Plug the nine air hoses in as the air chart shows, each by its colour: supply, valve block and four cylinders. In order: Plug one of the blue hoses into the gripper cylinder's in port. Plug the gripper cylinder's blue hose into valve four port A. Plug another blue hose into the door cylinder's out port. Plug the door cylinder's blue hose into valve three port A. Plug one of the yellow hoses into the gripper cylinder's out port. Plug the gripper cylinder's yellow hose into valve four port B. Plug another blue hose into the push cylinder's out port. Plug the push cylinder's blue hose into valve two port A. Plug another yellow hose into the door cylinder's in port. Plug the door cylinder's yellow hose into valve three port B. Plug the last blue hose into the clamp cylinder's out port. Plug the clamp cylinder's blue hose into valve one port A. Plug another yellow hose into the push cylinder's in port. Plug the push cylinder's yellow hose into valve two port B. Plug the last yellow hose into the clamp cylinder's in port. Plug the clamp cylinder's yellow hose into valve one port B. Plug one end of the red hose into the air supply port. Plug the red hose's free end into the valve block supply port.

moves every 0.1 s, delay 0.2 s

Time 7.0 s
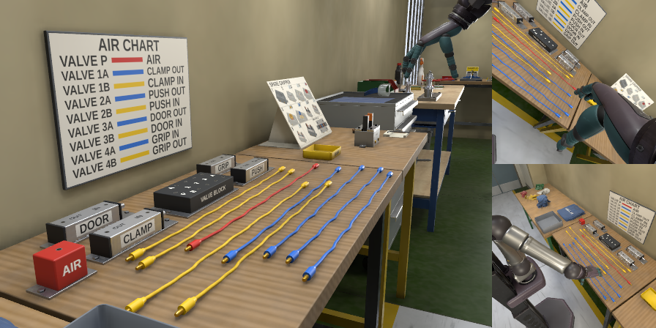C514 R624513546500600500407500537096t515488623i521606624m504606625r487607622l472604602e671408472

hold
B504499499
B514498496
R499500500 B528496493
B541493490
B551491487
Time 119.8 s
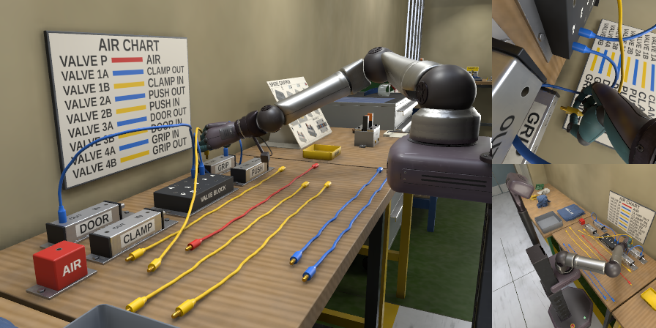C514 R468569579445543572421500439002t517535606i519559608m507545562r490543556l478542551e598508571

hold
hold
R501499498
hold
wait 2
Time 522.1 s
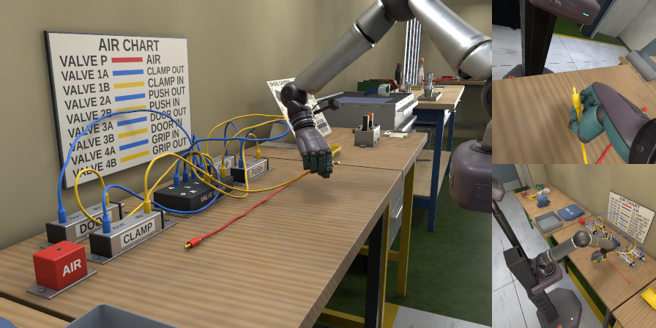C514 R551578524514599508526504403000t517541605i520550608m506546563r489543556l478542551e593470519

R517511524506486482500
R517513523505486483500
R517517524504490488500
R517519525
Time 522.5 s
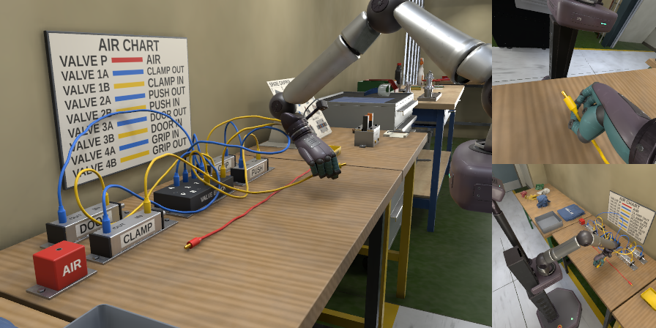C514 R558582533533592518543502410000t517541605i520550608m506546563r489543556l478542551e585477519

R515518522501498498500
R510515515
R506510508
hold
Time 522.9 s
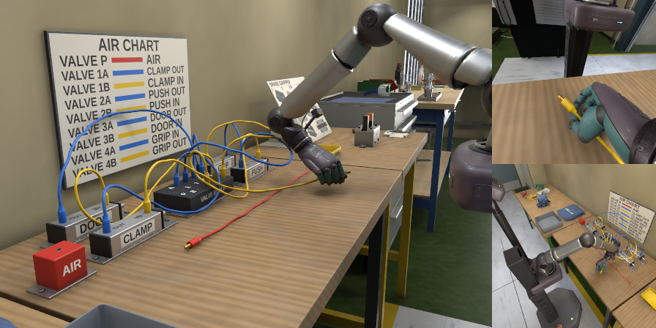C514 R564588542541588524551500414000t517541605i520550608m506546563r489543556l478542551e581484520

hold
Rt503514491i503487490m500500499r500500499
Rt502509495i502492494m500501497r500501498l500501498
Rt501504498i501496497
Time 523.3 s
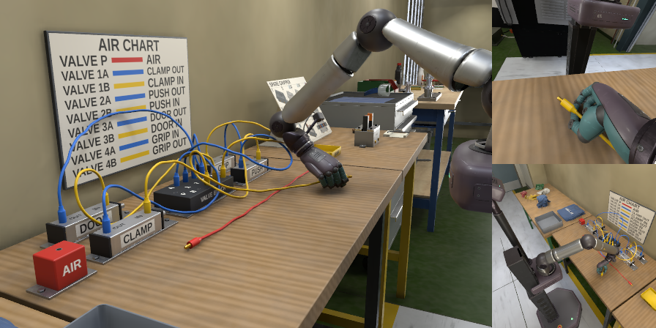C514 R565590544541588524551500414000t517541605i520550608m506546563r489543556l478542551e581486522

Rt501500499i501500499m500500499l500501499
R500499499t501499499i501500499m500498503r500499502l501499502
Ri500500499m500498505r500498504l501498504
Rm500499505r500498505l501498504
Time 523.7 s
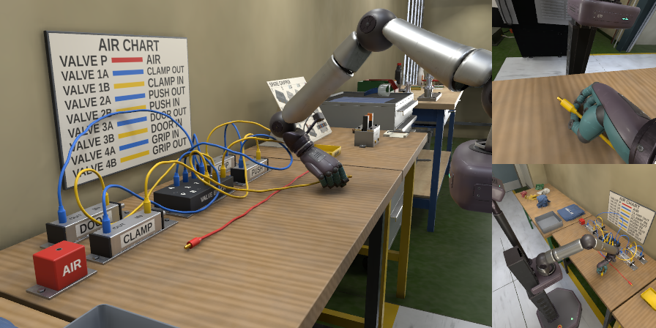C514 R565590544541588525551500414000t517540605i520551608m506546560r490544554l478543549e581486521

Rt500501500m500499504l501499503
hold
Rm500500502r500500501l501500501
Ri500499500
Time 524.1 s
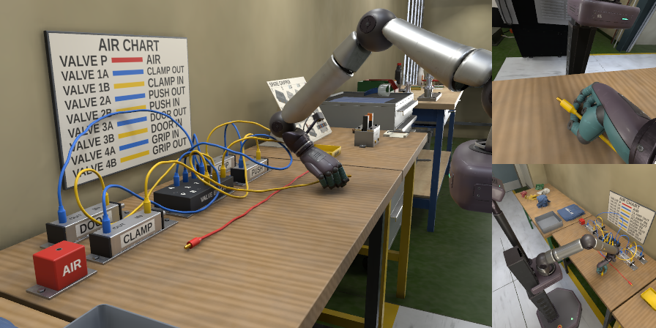C514 R565590544541588525551500414000t517539605i520552607m506544566r490542559l478540553e581486521

R501500499t501500500i500500499m500500501r500500501l500500501
R501502499t500494502i499507501m500500503r500499503l500500502
R501503499t499488502i498514501m500500505r500499505
Rt500487501i498515501m500500505l500500502
Rt500492500r500499503l500500502
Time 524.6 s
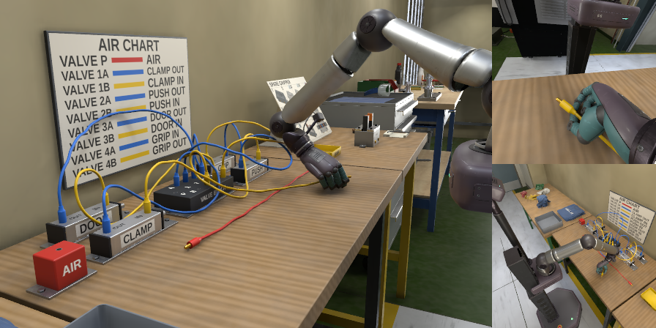C514 R565591544541588524551500414000t517536606i519556608m506544570r490541562l478540555e581486521

Rt500497499m500500502r500500502
Rr500500501l500500502
hold
R500496499i500499499
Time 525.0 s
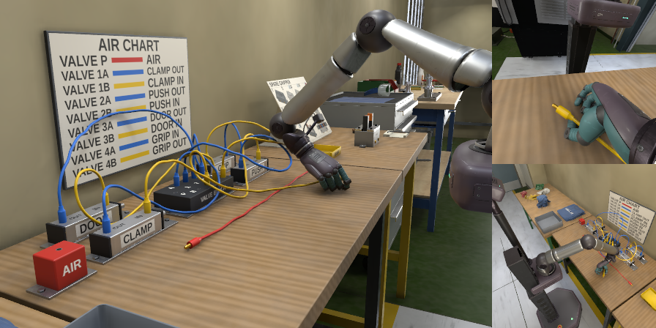C514 R565591544541588525551500414015t517526606i517568608m506544574r490540566l478540558e581487522

R500489499l501499501
R500482499500503500500
R499478498501508500500
R498480498501511500500
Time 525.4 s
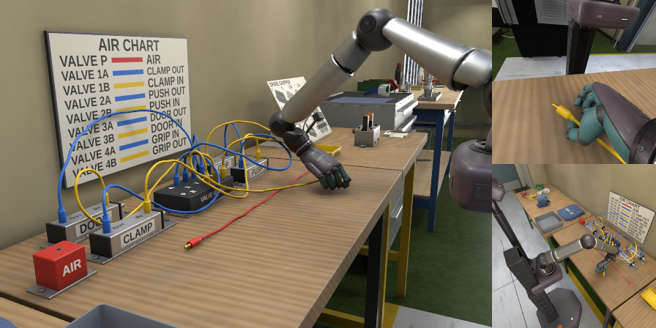C514 R565589544541588525551500414015t517526606i517568607m506544574r490540566l478540559e581486521

R497484498500511500500
R498490498500508500500
hold
hold
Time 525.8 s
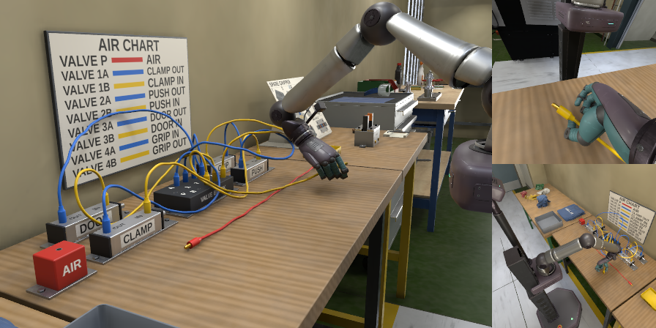C514 R564583543544588520541500409015t517526606i517568607m506544574r490540566l479539560e583483521

hold
hold
hold
hold
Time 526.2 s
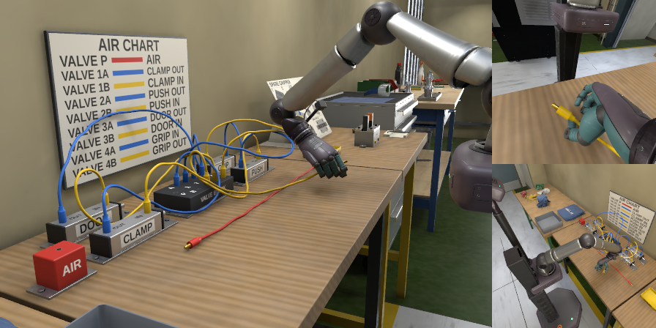C514 R564582543545587519538500408015t517526606i517568607m506544574r490540566l479539560e583482521

hold
hold
hold
hold
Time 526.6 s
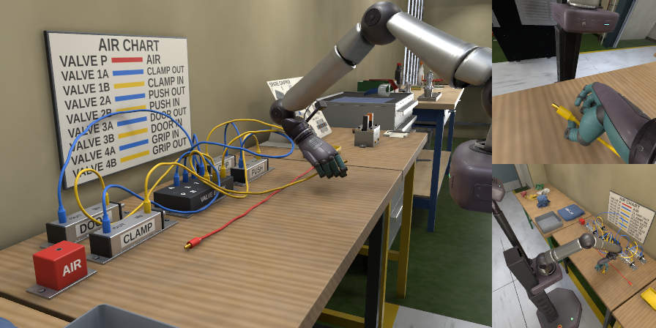C514 R564582543545587519539500408015t517526606i517568607m506544574r490540566l479539560e583482521

hold
R502502500t499492501i498509500
R504506501t498487503i498513503
R506511502
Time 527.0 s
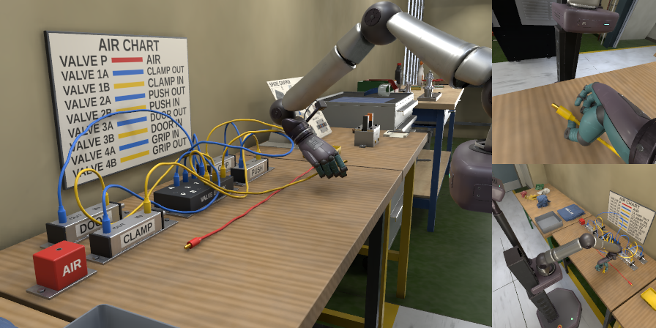C514 R564582543545587519539500408015t517526606i517568607m506544574r490540566l479539560e583482521

R507515502
R507516502
R506515502
R505511501
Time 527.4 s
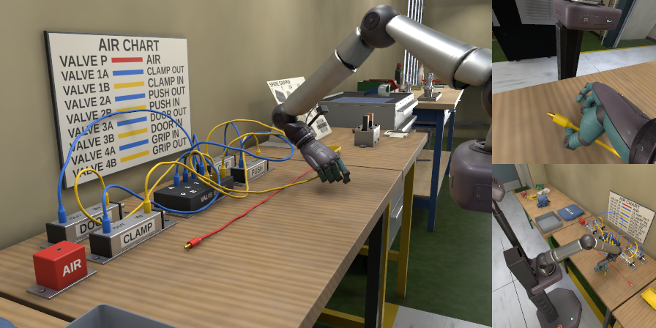C514 R566587544545587519539500408034t515513609i515581610m506544574r490540566l479539560e583485523

R504507500
R502504500500500500500
R501501500
hold
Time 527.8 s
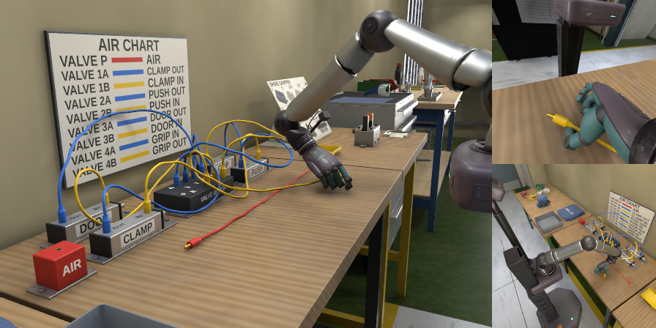C514 R567590544545587519539500408034t515513609i515581610m506544574r490540566l479539560e583487523

hold
R499499503
R498499507
R497499512
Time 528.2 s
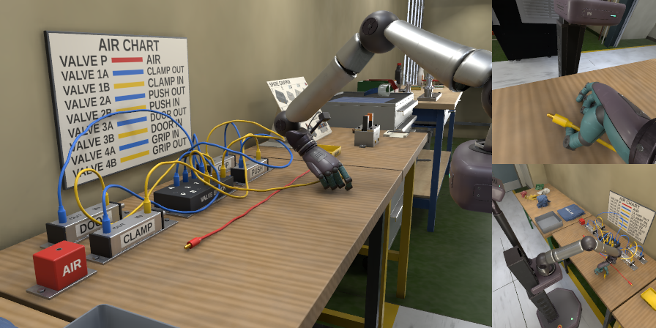C514 R567591545545587519539500408034t515513609i515581610m506544574r490540566l479539560e583487524

R497500515
R501500515500501500500
R505500514500502500500
R507499510500503500500
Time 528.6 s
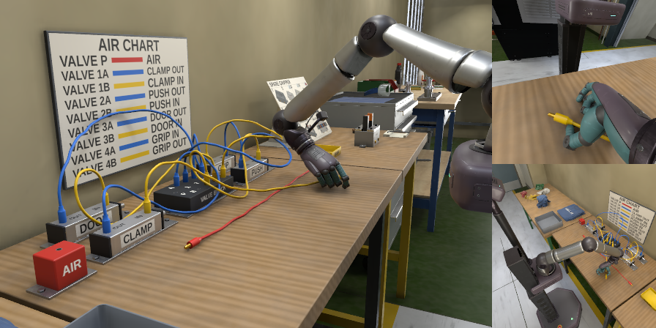C514 R566591550545587519538500408034t515513609i515581610m506544574r490540566l479539560e583491525

R506500506
R504500503
hold
hold
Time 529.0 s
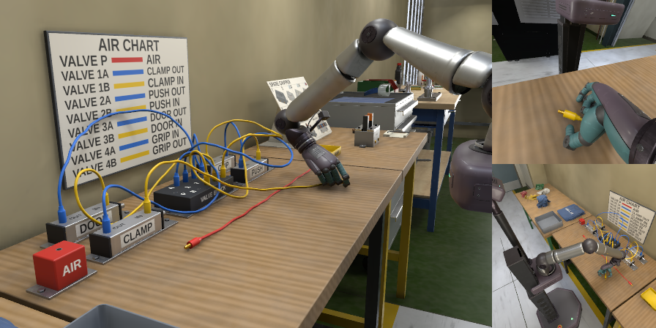C514 R567591552545587517536500407034t515513609i515581610m506544574r490540566l479539560e584491526

hold
hold
hold
hold
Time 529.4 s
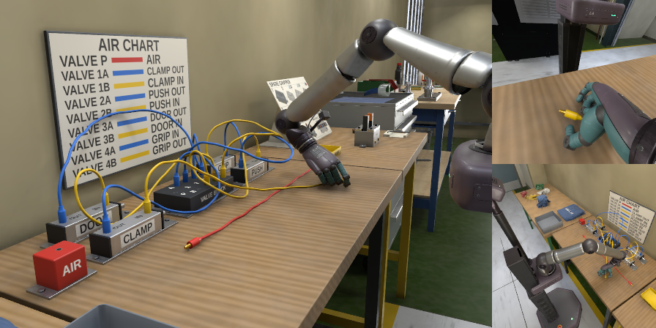C514 R568591553545587517536500407034t515513609i515581610m506544574r490540566l479539560e584492526

R500500500t501505497i501494497
R500501502t502513497i502488497
R500501503
R500501503t500502499i500499499
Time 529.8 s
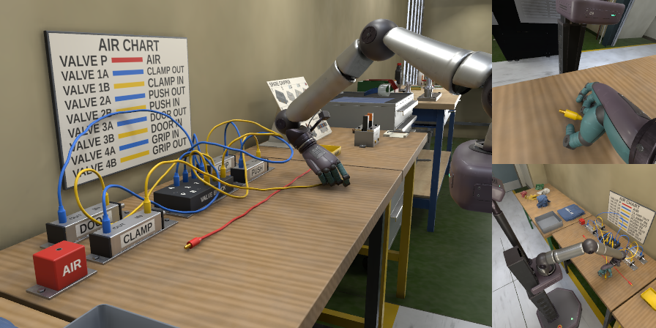C514 R568591553545587517536500407029t516516608i516577609m506544574r490540566l479539560e584492526

R500501502t500505498i500496498m500500498r500500498l500500498
R500501501500499500500t500499500i500497500m500499500r500499500l500499500
Rt500501501i500497501m500500501r500500501l500500501
Rt500501500i500497500m500500501r500500501l500500501
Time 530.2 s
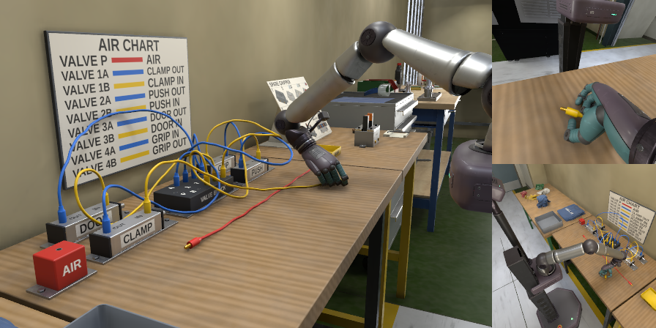C514 R567592554545587517536500407016t516525605i517569606m506544573r490540565l479539559e584493526

Rt501510497i501491496m500500497r500501498l501501498
Rt500501499i500498499m500500499r500500499l501500500
Rt500498501i499503502m500500501r500500501l500500501
Rt501500502i500498503r500500501
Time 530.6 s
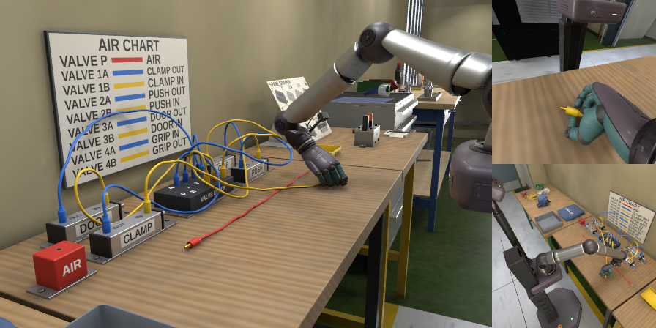C514 R567592554545587518537500407008t517530605i518562605m506543573r490540565l479539558e583493526

Ri500497501
Rt501504500i501495500
Rt500505500i501495500
Ri501495500
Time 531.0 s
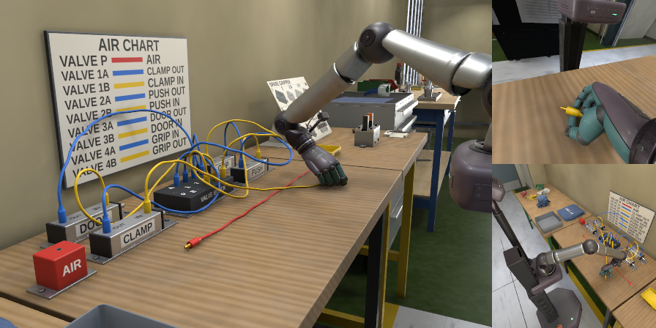C514 R567592554545587518537500407007t518531606i518561608m506543574r490540566l478539560e583493526

Ri500497500
Rt500503497i500495496m500500499r500500499l501500499
Rt501510494i502489493m500500497r500500497l501500497
Rt502515491i504485490
Rm500500497r500500497l501500497
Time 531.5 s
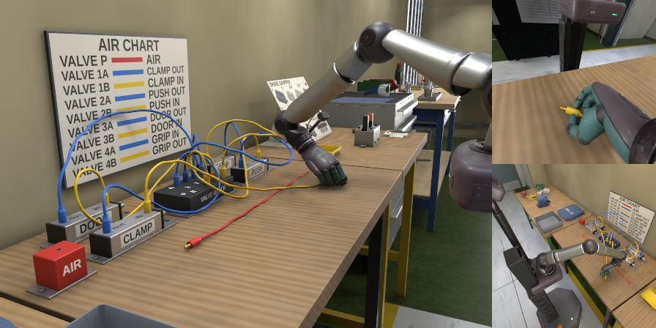C514 R567592554545587518537500407003t518533607i518559608m506543574r490540566l479539560e583493526

Rt502516492i504484491m500500497r500500497l501500497
Rm500500497r500500497
R501497499t501511494i503487493m500500497r500500497l500500498
R501487498t501508496i502491495m500500497r500500497l500500498
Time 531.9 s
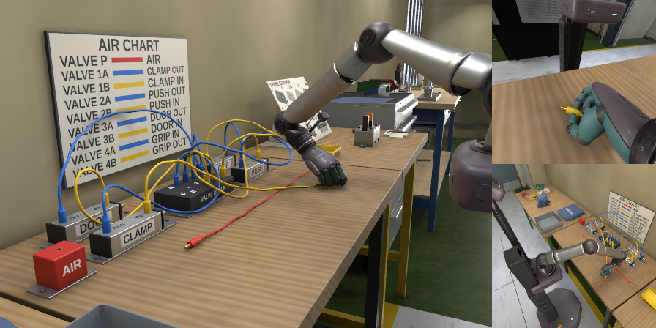C514 R567592554545587518537500407002t518534606i518558608m507543570r490540561l479539555e583493526

R501475496m500500497l500500498
R498460491501501501500m500500497r500501498l500501498
R495453484501502503500i502490495m500500497
R489456476503505508500
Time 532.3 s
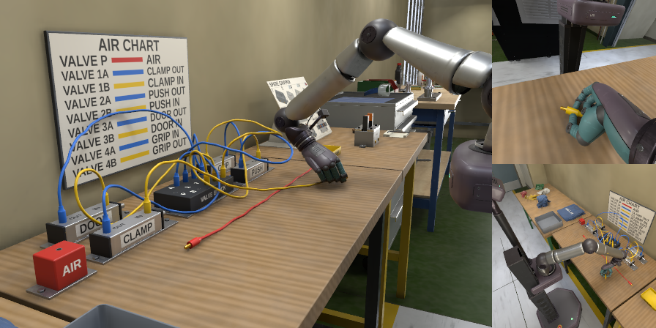C514 R567588554545587518537500407002t518534606i519558608m507543566r490540559l479539553e584490526

R485466470505509513500t501509495i502490494m500501499r499501499l500501499
R481477466506512516500t501510495i502489493m500502499
R479484464507512518500t501512494i502487492r500501499l500501499
R477487463507512518500t501514493i500486491r500502499
